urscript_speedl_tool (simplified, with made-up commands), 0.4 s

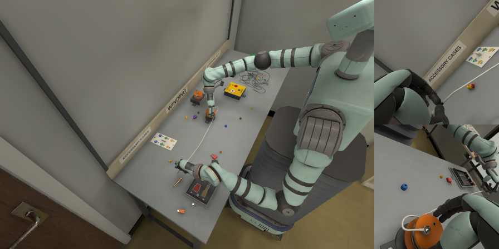R 110 846 797, 0 100 1, -1 1 -100, 60, tips 13 3 105, 18 75 106, 3 76 105. L -60 839 425, -42 89 17, 79 45 -41, 0, tips 14 -31 91, 16 -45 92, 5 -37 57. Base. Camera 906, -3 77 64, 100 3 0

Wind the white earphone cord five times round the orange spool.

right: speedl(in_tool([-0.002, -0.002, -0.055, 0.00, 0.01, 0.74]), a=5)
right: rq_move(66)
right: set_thumb([0.000, 0.004, 0.000])
right: set_index([0.000, 0.000, 0.000])
right: set_middle([0.000, 0.000, 0.000])
left: speedl(in_tool([-0.001, 0.000, 0.001, 0.00, 0.00, 0.00]), a=5)
left: rq_move(254)
left: set_thumb([0.000, 0.000, 0.000])
left: set_index([0.000, 0.000, 0.000])
left: set_middle([0.000, 0.000, 0.000])
set_base([0.000, 0.000, 0.000])
